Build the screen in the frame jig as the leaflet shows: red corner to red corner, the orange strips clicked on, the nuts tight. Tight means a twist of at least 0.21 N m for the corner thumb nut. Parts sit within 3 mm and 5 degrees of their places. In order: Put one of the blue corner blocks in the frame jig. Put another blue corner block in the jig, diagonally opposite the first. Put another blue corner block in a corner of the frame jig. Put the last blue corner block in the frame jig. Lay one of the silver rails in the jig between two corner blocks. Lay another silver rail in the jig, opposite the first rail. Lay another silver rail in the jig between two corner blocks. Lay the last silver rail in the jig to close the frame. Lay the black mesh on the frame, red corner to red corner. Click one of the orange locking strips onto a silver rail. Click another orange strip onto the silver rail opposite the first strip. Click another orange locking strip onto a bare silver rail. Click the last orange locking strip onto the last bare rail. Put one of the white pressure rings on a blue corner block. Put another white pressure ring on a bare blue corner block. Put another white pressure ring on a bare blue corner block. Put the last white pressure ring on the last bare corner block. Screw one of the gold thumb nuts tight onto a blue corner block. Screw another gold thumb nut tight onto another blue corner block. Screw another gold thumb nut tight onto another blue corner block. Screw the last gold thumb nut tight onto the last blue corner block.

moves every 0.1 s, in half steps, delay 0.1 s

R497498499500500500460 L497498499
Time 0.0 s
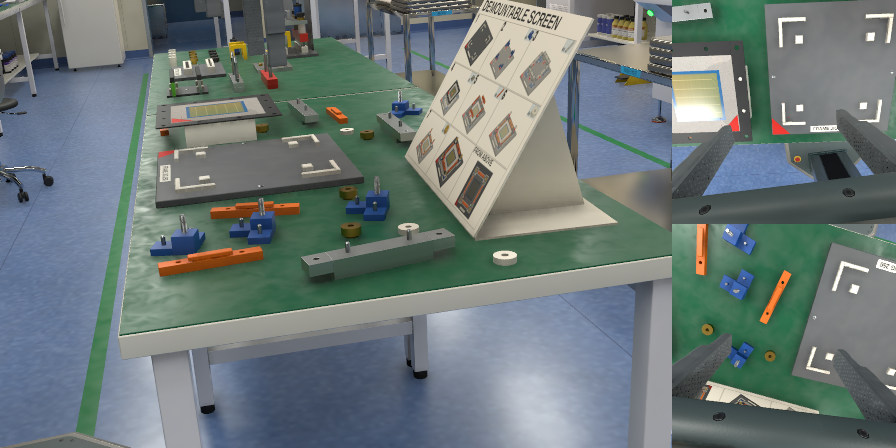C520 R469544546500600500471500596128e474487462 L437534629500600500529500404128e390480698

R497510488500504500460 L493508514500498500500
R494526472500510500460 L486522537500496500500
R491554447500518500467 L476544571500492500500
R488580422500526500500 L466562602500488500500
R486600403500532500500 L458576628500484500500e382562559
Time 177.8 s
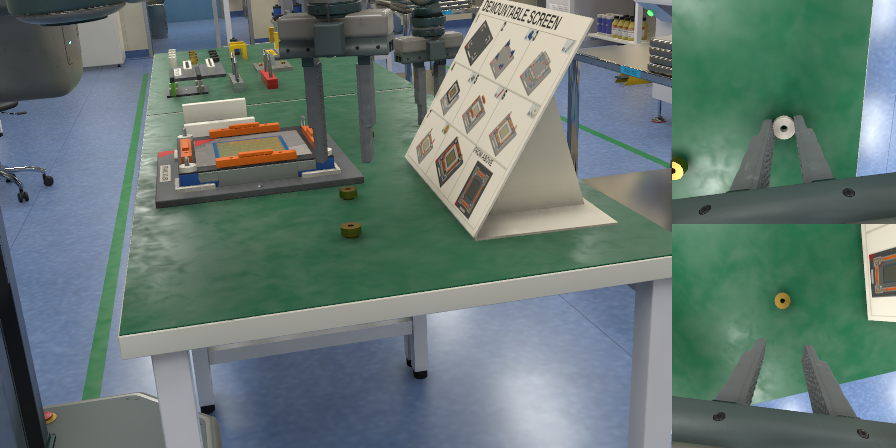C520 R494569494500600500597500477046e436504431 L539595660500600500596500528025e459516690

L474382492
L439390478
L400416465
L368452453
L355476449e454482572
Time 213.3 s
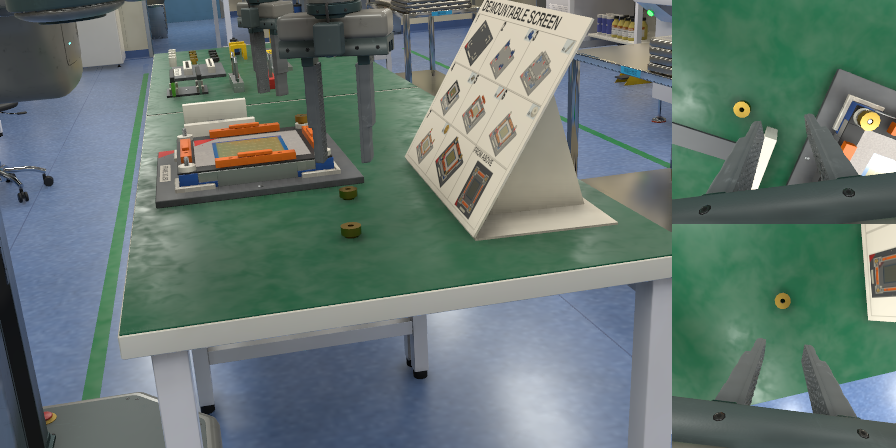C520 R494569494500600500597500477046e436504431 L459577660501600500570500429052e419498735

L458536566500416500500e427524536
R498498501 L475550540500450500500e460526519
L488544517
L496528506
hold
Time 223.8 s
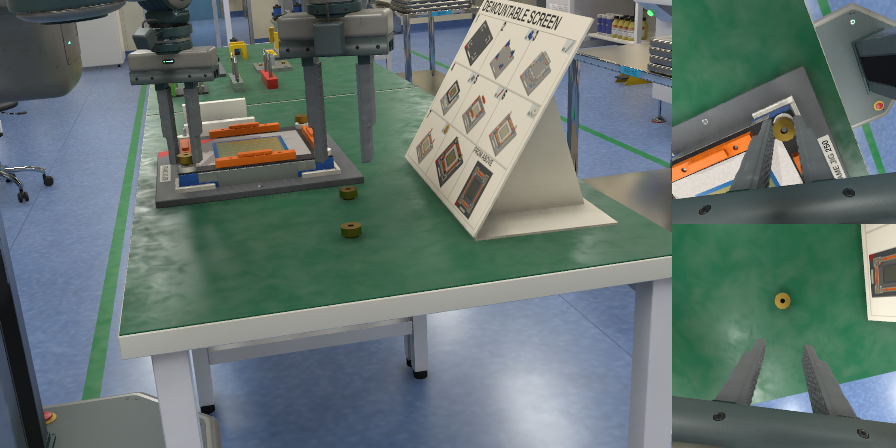C520 R494569494500600500597500477046e437503432 L431585568500600500401500510039e470491638

hold
hold
L497498504499482498500
L497498504499440498500
L496498502500396500500
L498498501500366500500
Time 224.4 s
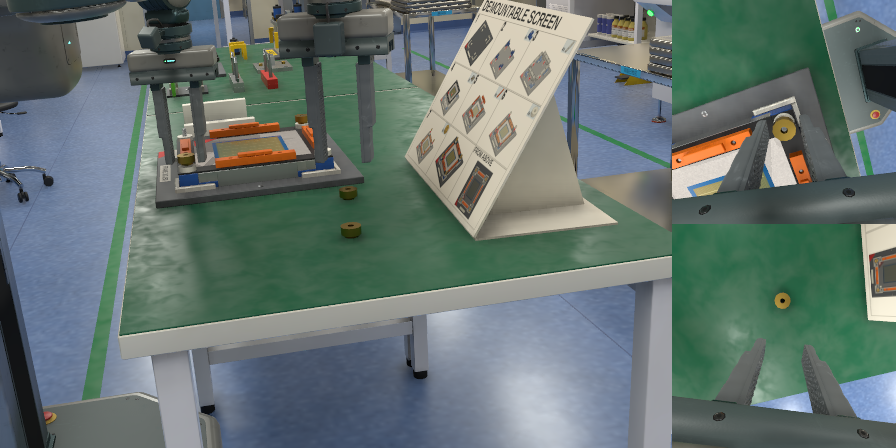C520 R494569494500600500597500477046e437503432 L431585568500600500401500485039e470491639

L498500501500352500500e503512505
L498500501500348500500
L498500501500348500500
L496498502500348500500
L498498501499348498500
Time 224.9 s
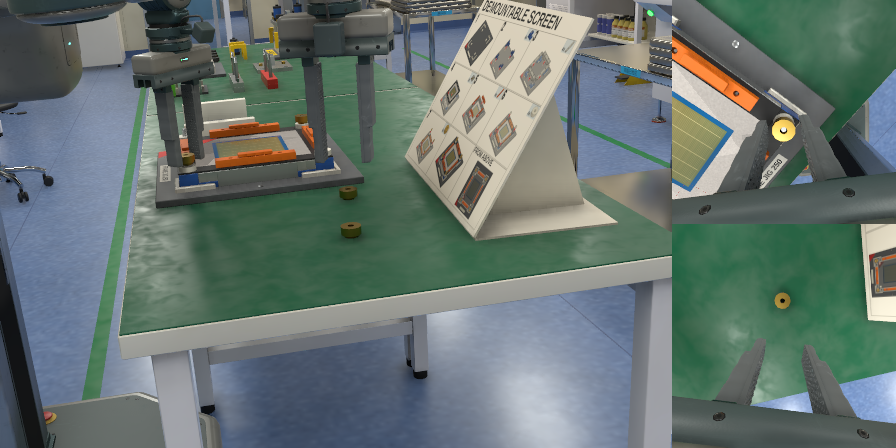C520 R494569494500600500597500477046e437504432 L431585568500600500462500407039e470494639

L498498501497348499500e502512508
L498498501497348499500
L499498503498346501500
L497498504500346500500
L497500504500346500500
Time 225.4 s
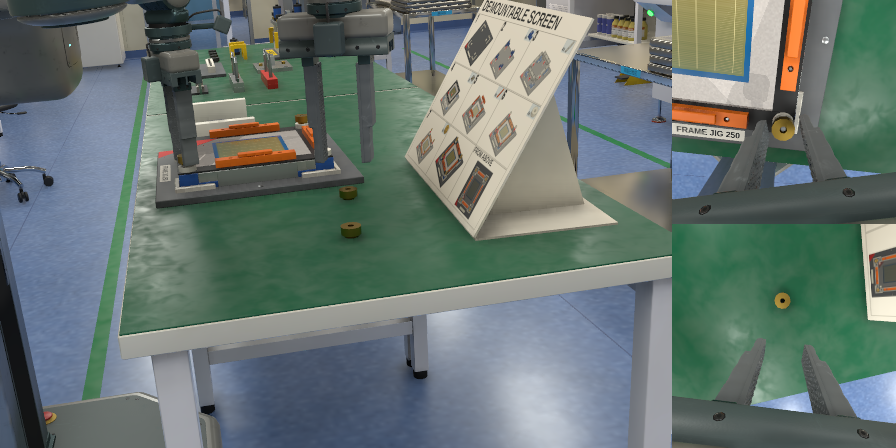C520 R494569494500600500597500477046e437504432 L431585568500600500553500415039e470496640

L498500501500348500500e502514504
L498498501500348500500
L498498501500348500500
L498498501500348500500
L496500502500348500500
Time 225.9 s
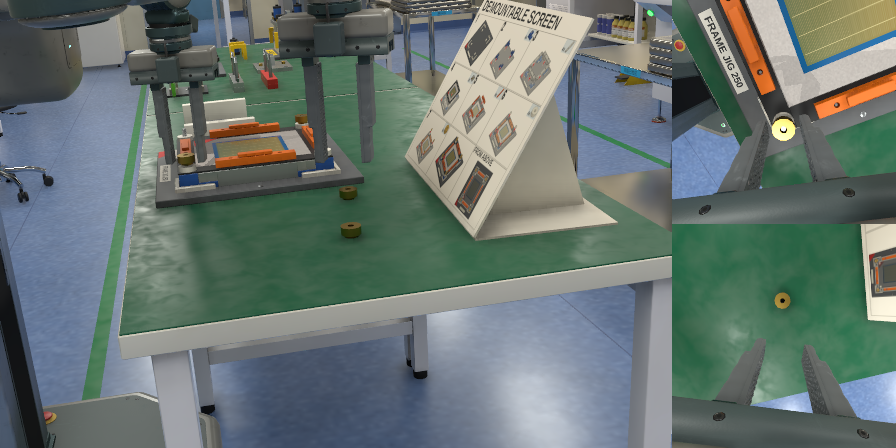C520 R494569494500600500597500477046e437504432 L431585568500600500600500505039e470499640

L496500502500346500500
L496498502499346498500
L498498501499346498500
L498498501499348498500e502514504
L498500501500348500500
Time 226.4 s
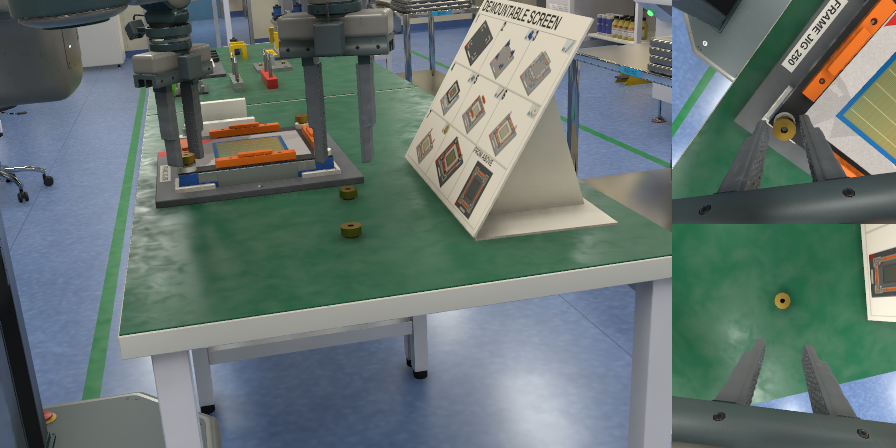C520 R494569494500600500597500477046e437504432 L431585568500600500544500590039e470503641

L498498501500348500500
L496500502500348500500
L498498501500364500500
L498498501500408500500
L498498501500452500461
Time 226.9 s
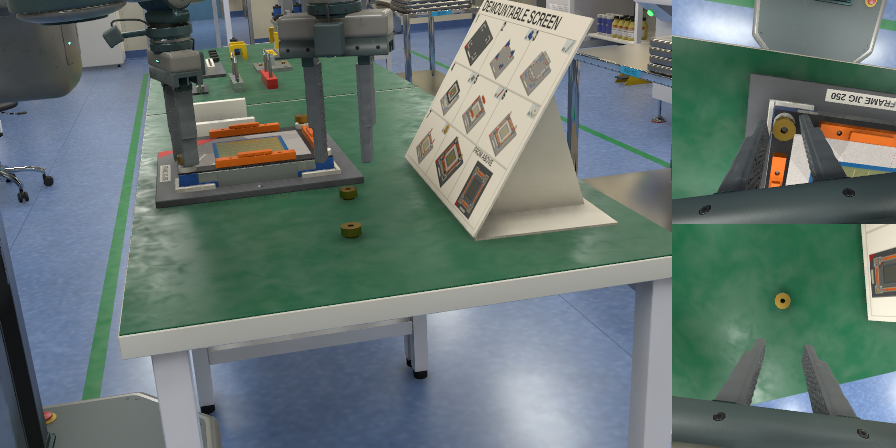C520 R494569494500600500597500477046e437503432 L431585568500600500443500582039e470508642

hold
hold
hold
L498500501500518500500e501494502
L498500501500560500500
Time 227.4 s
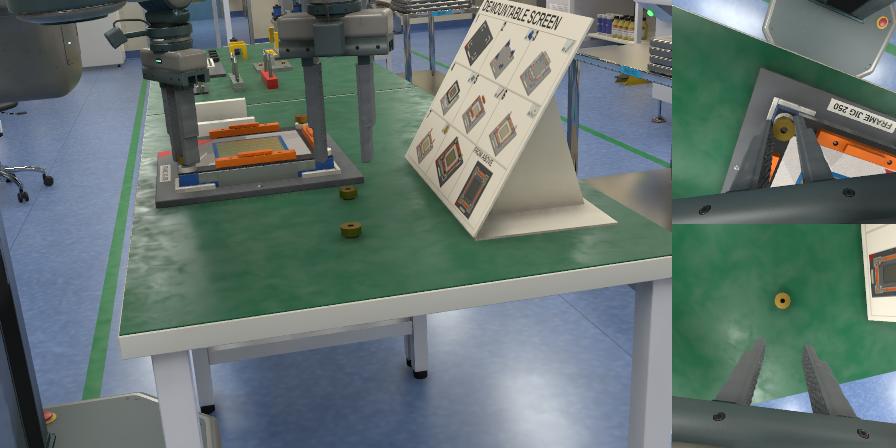C520 R494569494500600500597500477046e437503432 L431585568500600500438500579025e470508642

L498500501500604500500
L498500501500634500500
L499500503500648500500
Re501500502 L499500503500652500500e500476496
L498500501499652498500
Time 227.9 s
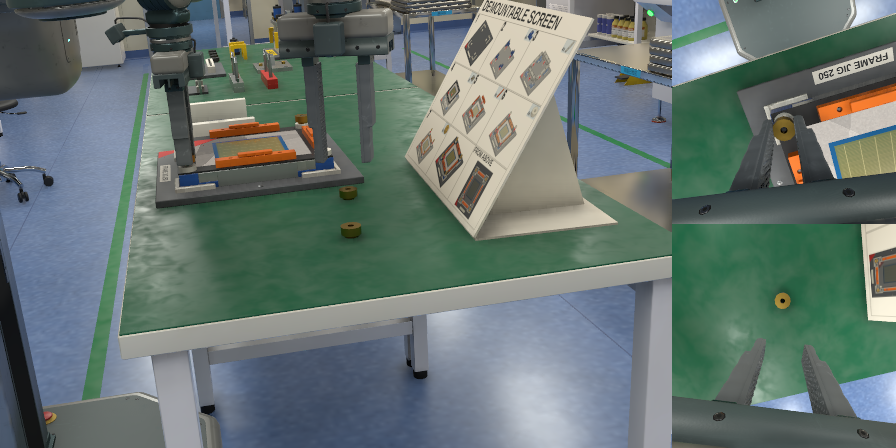C520 R494569494500600500597500477046e437503432 L431585568499600500518500598025e470505642

L498500501499652498500
L498500501499652498500
L498500501500654500500
L498500501500654500500
L498500501500654500500
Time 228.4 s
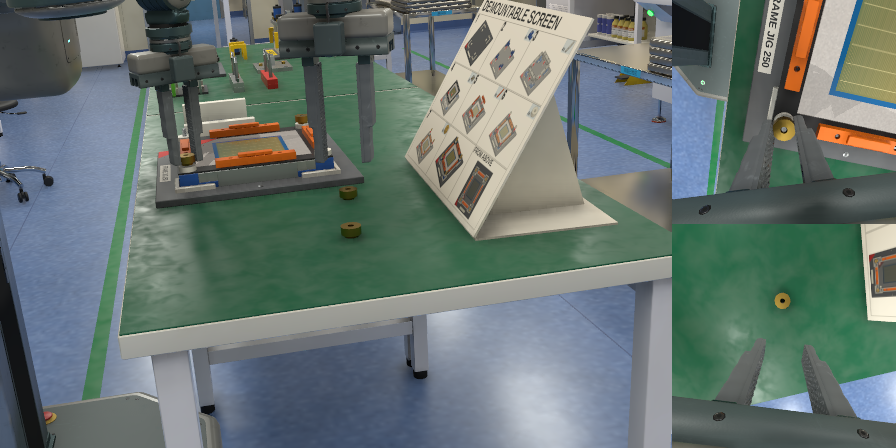C520 R494569494500600500597500477046e437503432 L431585568500600501595500532025e470501641

L498500501500652500500
L498500501499652498500e499480498
L498500501499652498500
L498500501500654500500
L498500501500654500500
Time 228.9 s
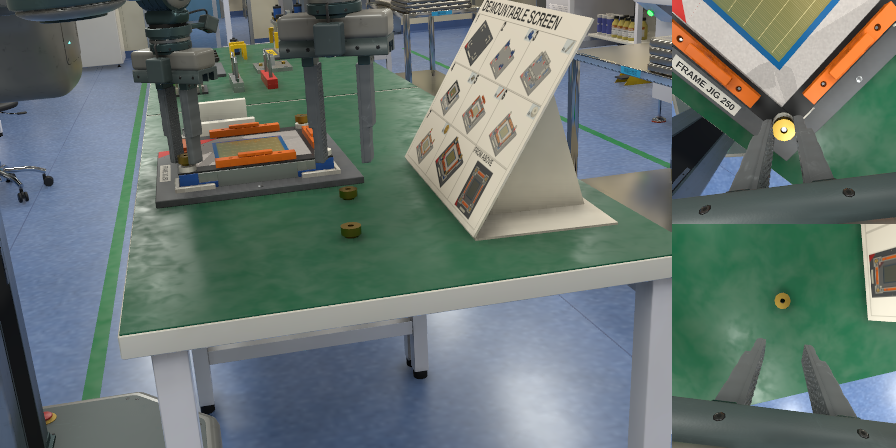C520 R494569494500600500597500477046e437503432 L431585568500600500575500434025e470497640

L498500501500654500500
L498500501500652500500e499484498
L496500502500652500500
L496500502500652500500
L496500502500654500500
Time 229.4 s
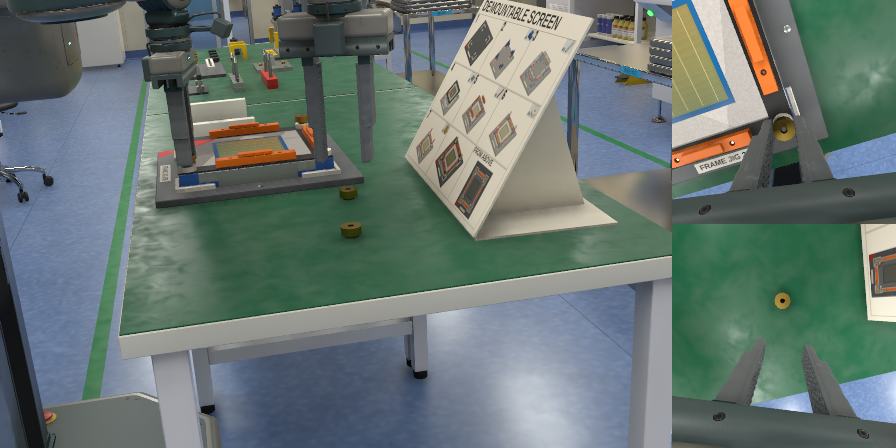C520 R494569494500600500597500477046e437503432 L431585568500600500479500402025e470494639

L498500501500654500500e499486498
L498500501500654500500
L498500501500652500500
L498500501500652500500
L498500501500634500500
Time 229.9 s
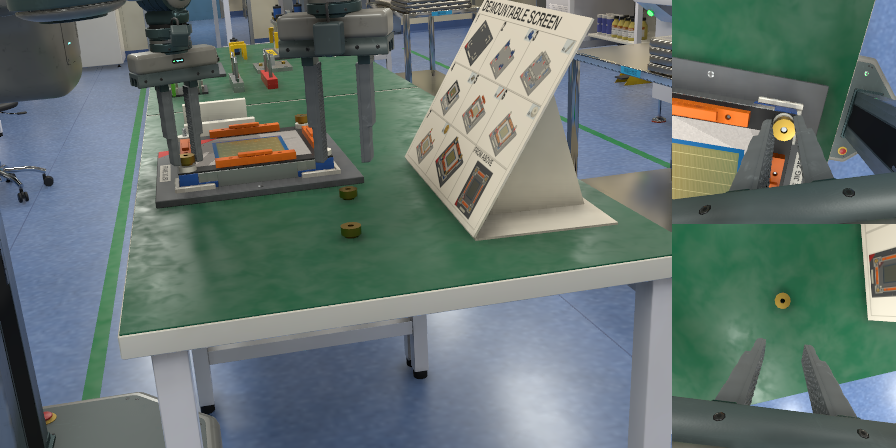C520 R494569494500600500597500477046e437503432 L431585568500600500404500470025e470492639

L498500501500592500500
hold
hold
L498498501500506500500
hold
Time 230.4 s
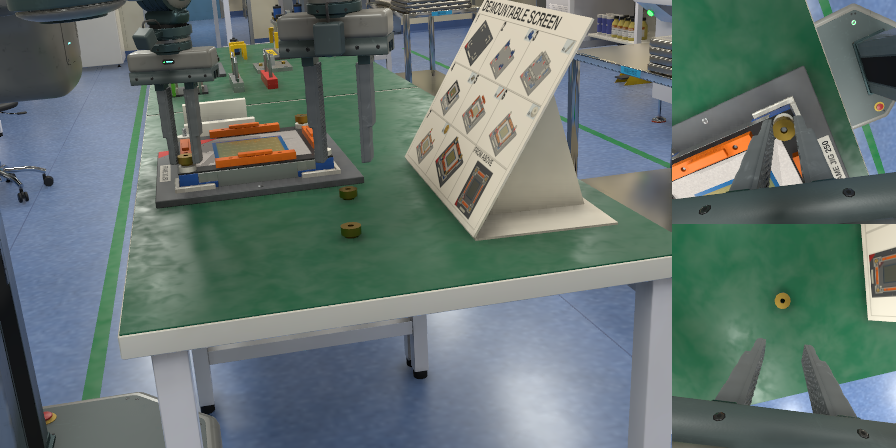C520 R494569494500600500597500477046e437503432 L431585568500600500401500510025e470491638

hold
L498498501500500500514
hold
L496500502500498500500
L496500502500462500500e501500502
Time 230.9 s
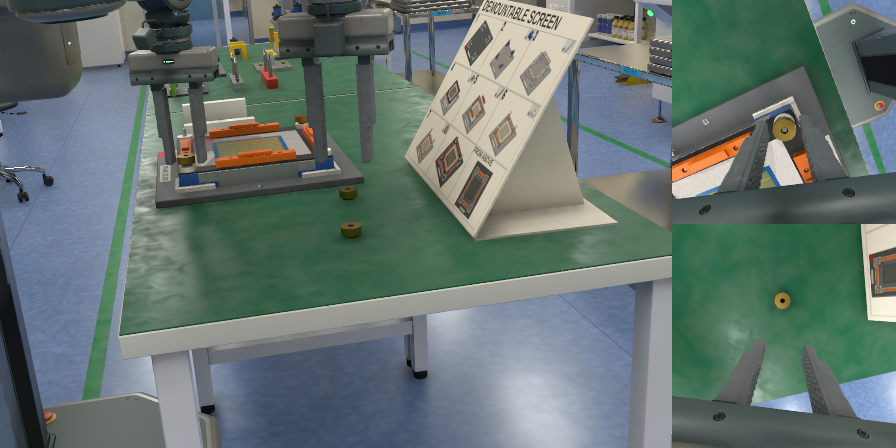C520 R494569494500600500597500477046e437503432 L431585568500600500401500511039e470491638

L496500502500416500500
L499498503500376500500
L499498503500356500500
L499498503499348498500
L496500502499346498500e503512505
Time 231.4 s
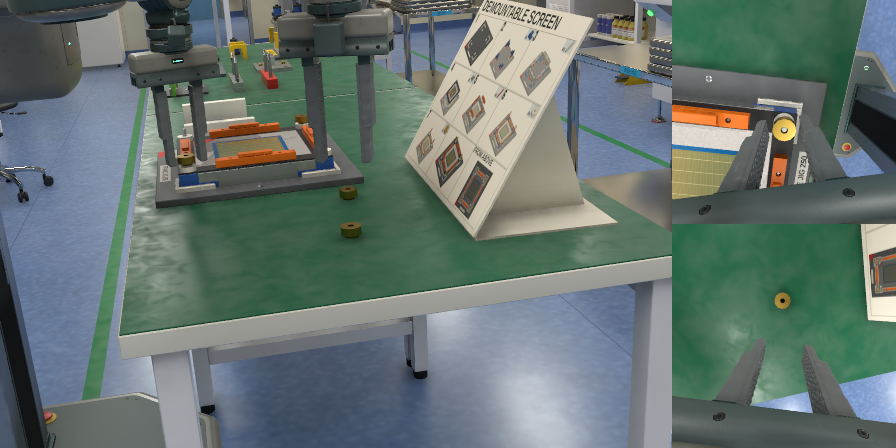C520 R494569494500600500597500477046e437503432 L431585568500600500421500439039e470493639

L496498502500344500500
L498498501498344501500
L498498501498344501500
L498500501500346500500e503514505
L498500501500346500500
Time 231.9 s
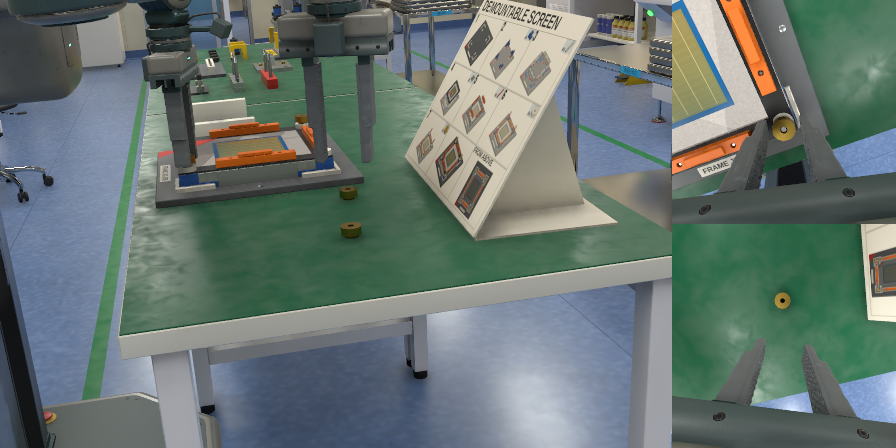C520 R494569494500600500597500477046e437504432 L431585568500600500516500401039e470496640

L498498501500346500500
L498498501500346500500
L496498502500346500500
L498498501499346498500
L498498501499344498500e502516504
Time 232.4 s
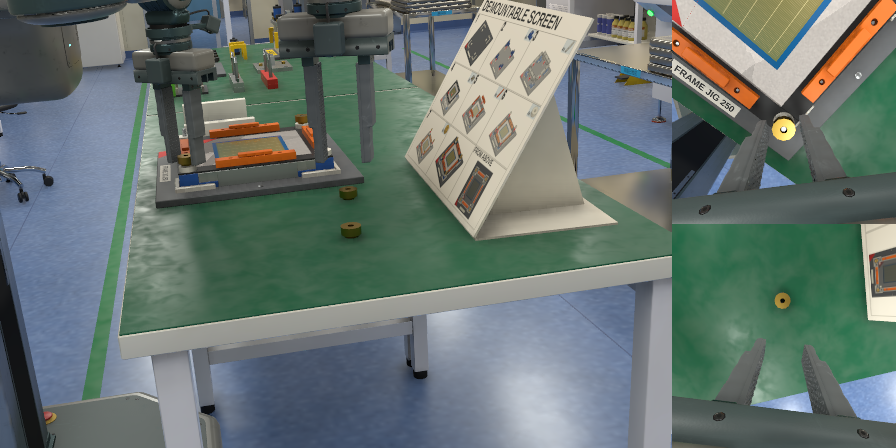C520 R494569494500600500597500477046e437504432 L431585568500600500594500467039e470499640

L498500501499344498500
L496500502500344500500
L497500504500346500500e502518504
Re500502500 L499498503500346500500
L498498501500346500500e502518504
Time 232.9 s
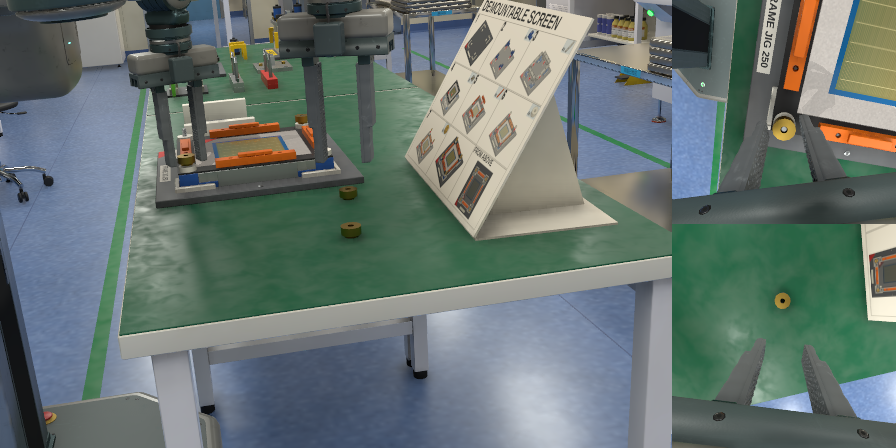C520 R494569494500600500597500477046e437502432 L431585568500600500574500567039e470502641

L496500502500348500500
L498498501500384500500
L496498502500430500461
hold
hold
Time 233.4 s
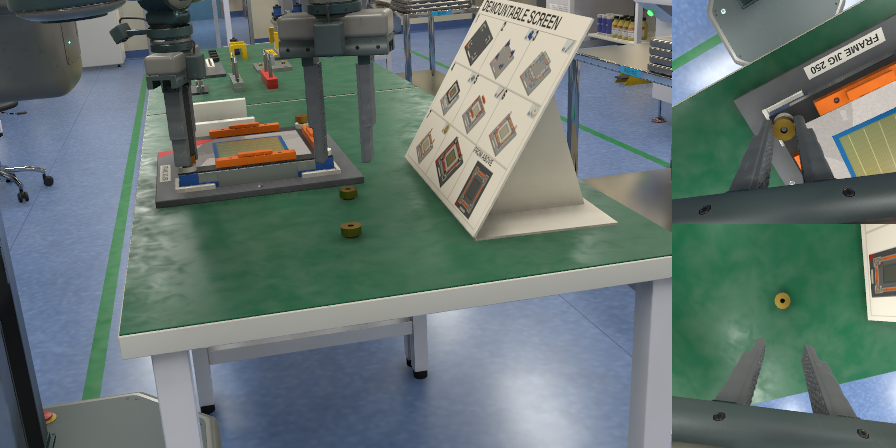C520 R494569494500600500597500477046e437503432 L431585568499600500511500599025e471505642

hold
L498498501499504498500
L498498501499538498500
L498498501500584500500e500486496
L498498501500624500500
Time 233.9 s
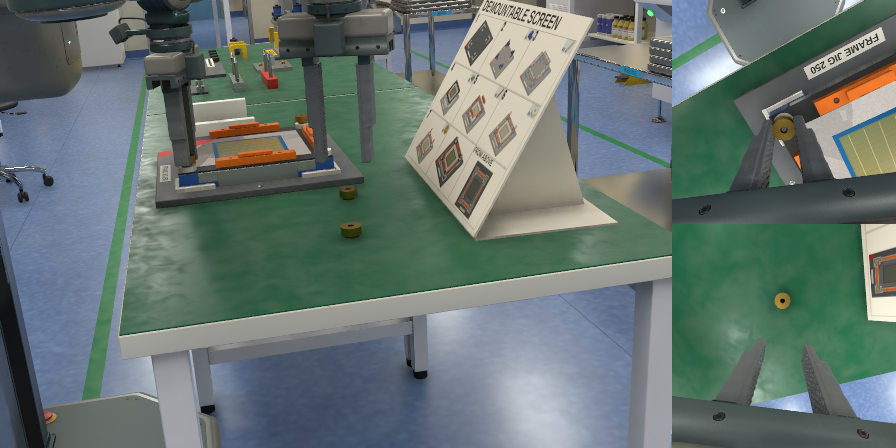C520 R494569494500600500597500477046e437503432 L431585568500600500527500596025e470505641

L498498501500644500500
L498498501499652498500
L498498501499654498500
L498498501500654500500e500480500
L498498501500654500500
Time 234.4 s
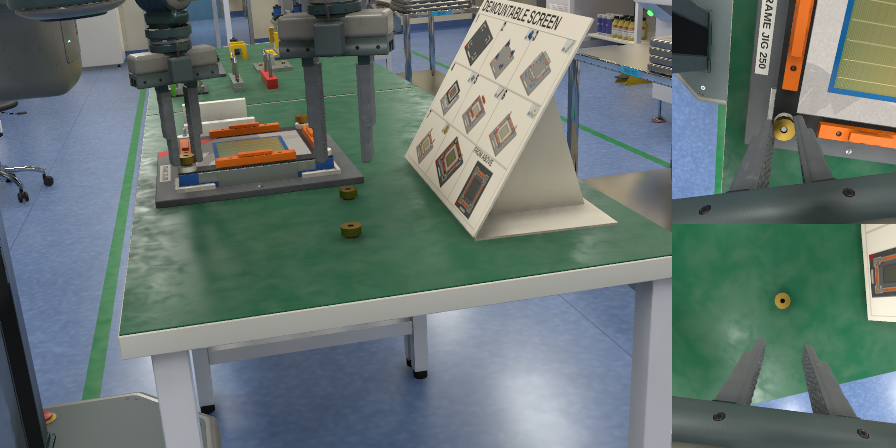C520 R494569494500600500597500477046e437503432 L431585568500600501596500527025e470501640

L498498501500654500500e500480500
L498498501500656500500
L498498501500656500500
L498498501500656500500e500482500
L498498501500654500500
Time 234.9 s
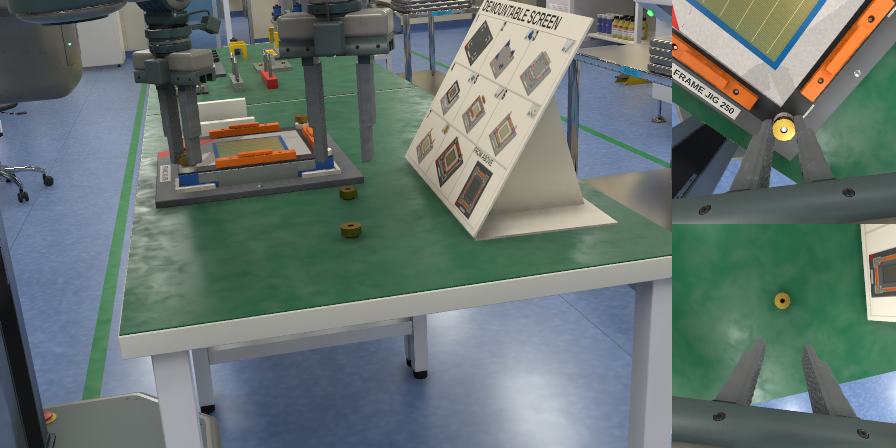C520 R494569494500600500597500477046e437503432 L431585568500600500569500428025e470497640

L498498501500654500500
L498498501500654500500e499482498
L498498501500654500500
L498498501500656500500
L498498501500656500500
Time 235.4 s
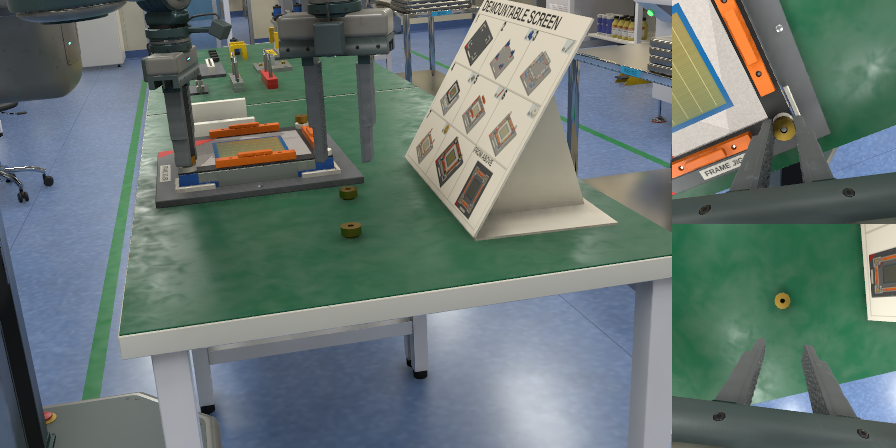C520 R494569494500600500597500477046e437503432 L431585568500600500471500404025e470494639

L498498501500656500500e498484496
L498498501500654500500
L498498501500654500500
L498498501500652500500
L498498501500616500500
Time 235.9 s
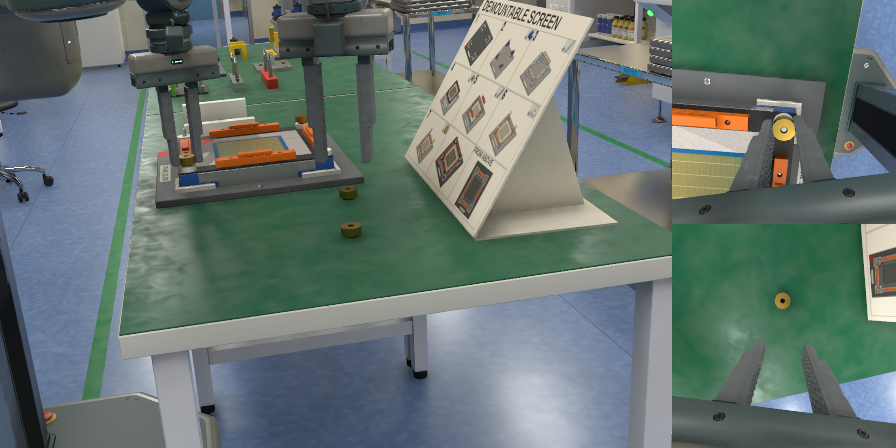C520 R494569494500600500597500477046e437503432 L431586568500600500402500480025e470491639

L498498501500570500500
hold
hold
hold
hold
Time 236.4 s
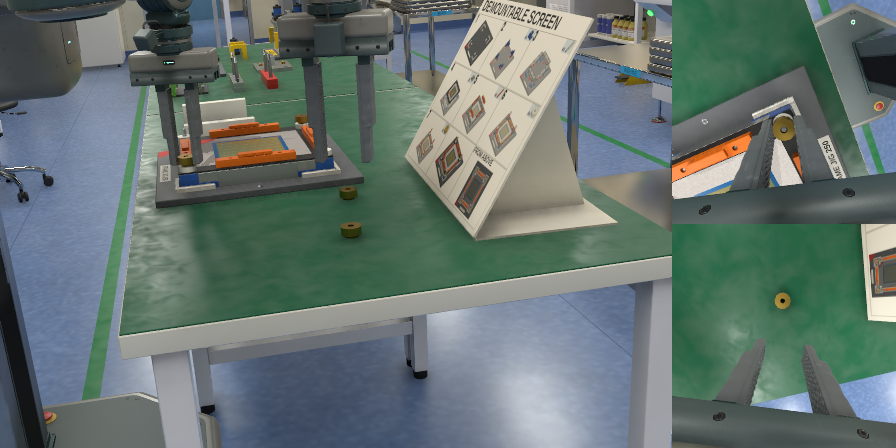C520 R494569494500600500597500477046e437503432 L431586568500600500401500510025e470491638

L498498501500500500514
hold
hold
hold
L496498502499482498500
L496498502499438498500e500502500
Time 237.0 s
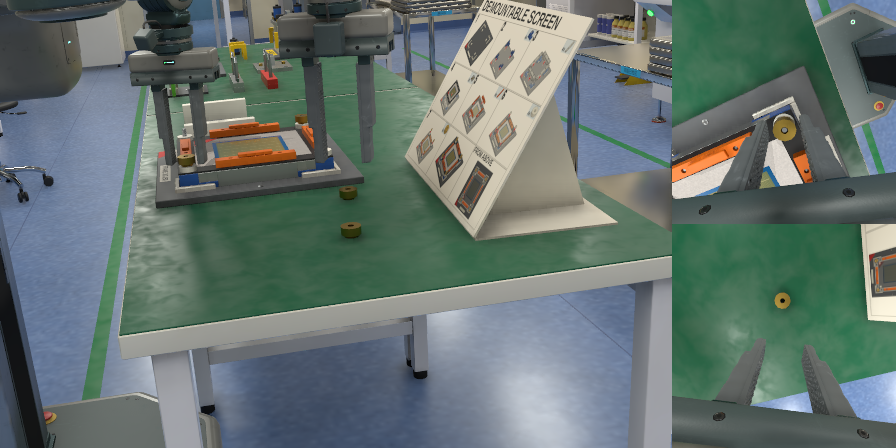C520 R494569494500600500597500477046e437503432 L431585568500600500400500510039e470491638

L496498502500394500500
L498500501500364500500
L499500503500352500500e502512504
L499500503500348500500
L496498502498346501500
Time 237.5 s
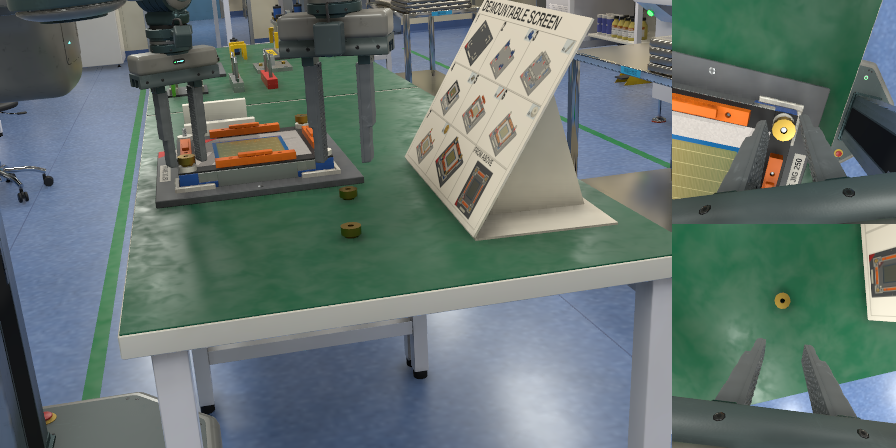C520 R494569494500600500597500477046e437503432 L431585568500600500428500430039e470493639

L496498502498346501500
L498498501500346500500e501514502
L498498501500344500500
L498500501500344500500
L498500501500344500500
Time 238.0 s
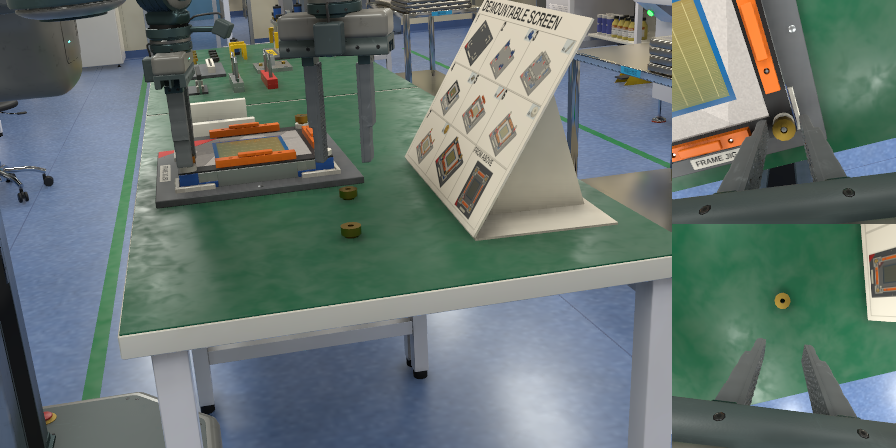C520 R494569494500600500597500477046e437503432 L431585568500600500527500404039e470496640

L499498503500346500500e501514506
L499498503499346498500
L496498502499346498500
L496498502500346500500
L498498501500346500500
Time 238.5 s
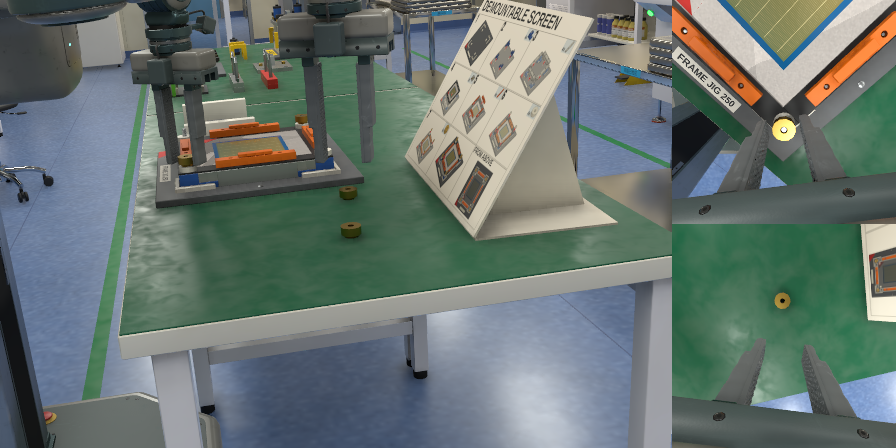C520 R494569494500600500597500477046e437504432 L431585568500600500597500477039e470499640

L498500501500344500500
L498500501500344500500e501514502
Re503500501 L499500503500346500500
L497498504500346500500
L496500502500346500500
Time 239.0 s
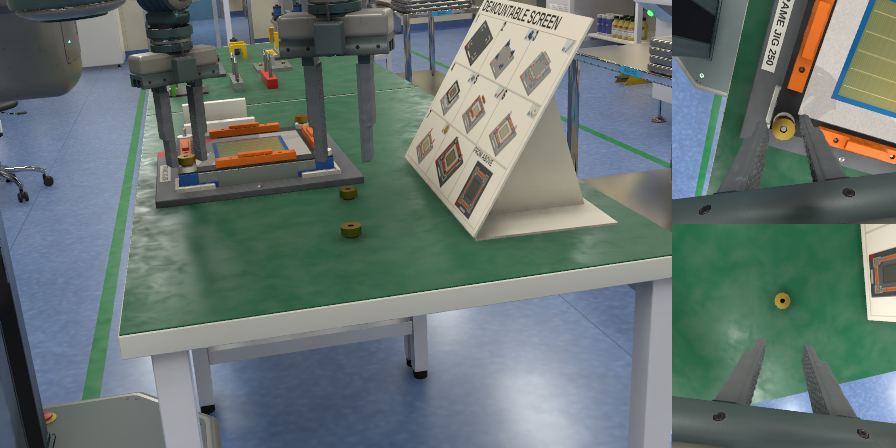C520 R494569494500600500597500477046e437503432 L431586568500600500567500575039e470503641

L496498502500362500500
L498498501499406498500
L498498501499452498461
hold
hold
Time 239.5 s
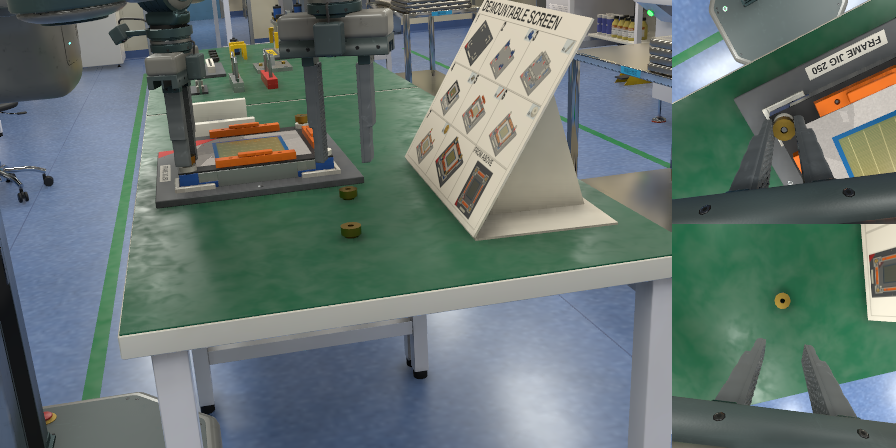C520 R494569494500600500597500477046e437504432 L431585568500600500511500599025e471505642

hold
L498498501500518500500
L498498501500562500500
L498498501500606500500e500484496
L498498501500636500500
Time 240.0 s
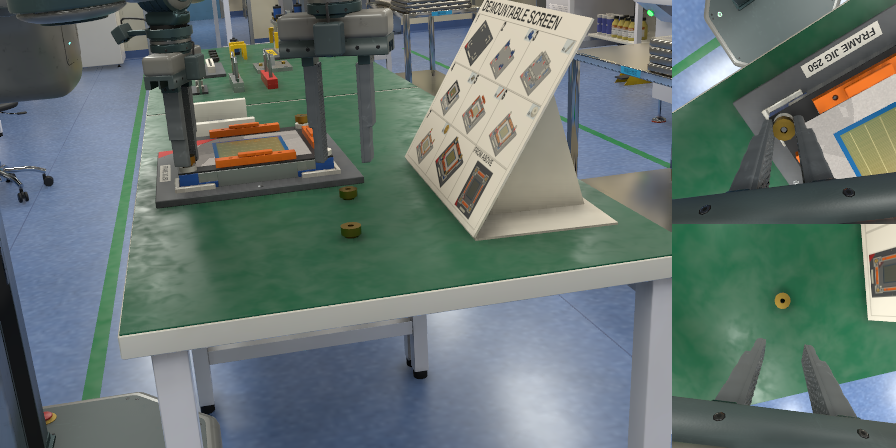C520 R494569494500600500597500477046e437503432 L431586568500600500536500593025e470505642

L498498501500648500500
L498498501500654500500
L498498501500654500500e498478496
Re500504500 L498498501500656500500
L498498501499656498500
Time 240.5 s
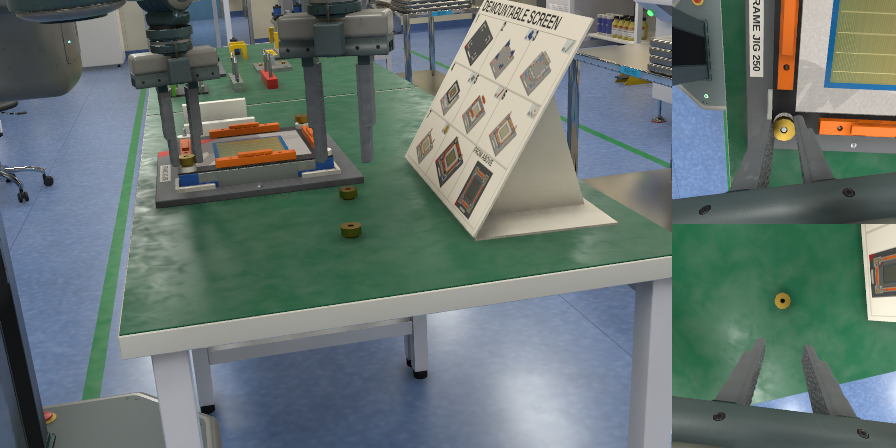C520 R494569494500600500597500477046e437504432 L431586568500600500599500516025e470500640

L498498501499656498500
L496498502499656498500
L496498502500654500500
L498498501500654500500e498482496
L498498501500656500500
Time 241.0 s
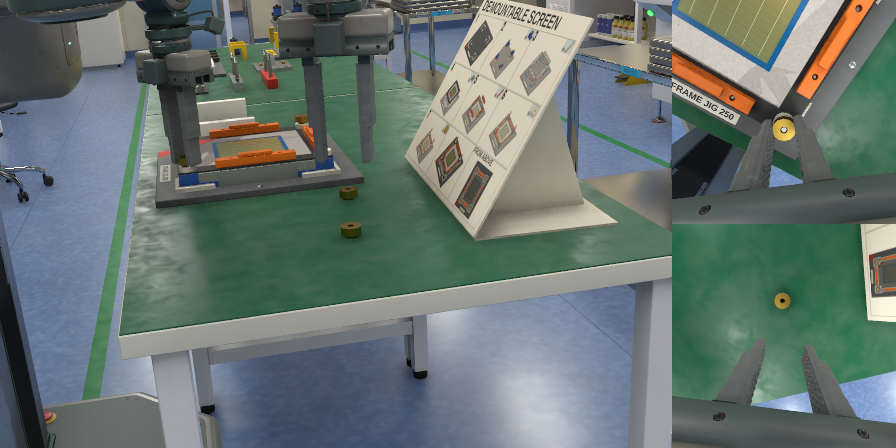C520 R494569494500600500597500477046e437503432 L431586568500600500561500421025e470497640

L498498501500656500500
L498498501500656500500
L498498501500656500500
L498498501499656498500e497484495
L498498501499656498500
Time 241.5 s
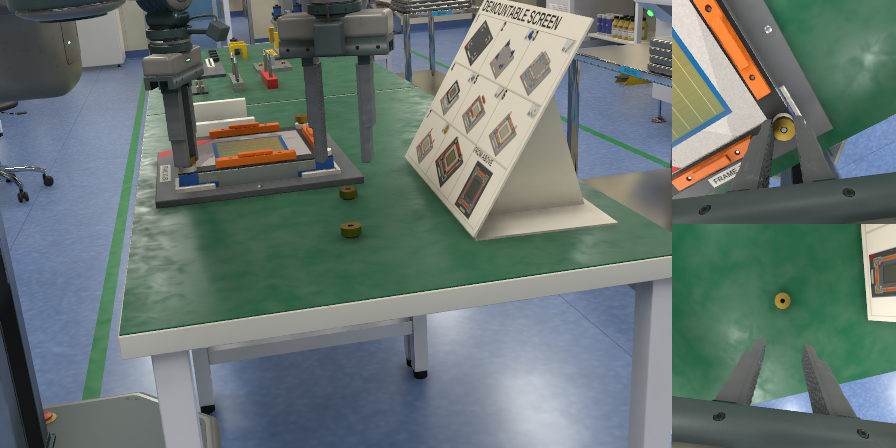C520 R494569494500600500597500477046e437503432 L431586568500600500459500409025e470494639

L498498501500656500500
L498498501500638500500
L498498501500596500500
hold
hold
